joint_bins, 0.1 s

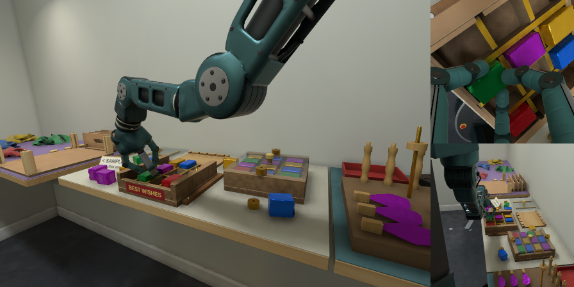R joints -44 33 66 2 -66 133, 512 338 66, 36 -28 -89, -17 -96 23, 25, tips 0 -28 152, 7 4 146, -23 13 152. Torso joints 708. Base. Camera -85 222 261, 97 -13 -21, -15 -99 -4

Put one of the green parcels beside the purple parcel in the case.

128 128 128 128 128 128 17 128 126 128 128 128 128 126 129 129 128 128 128 128
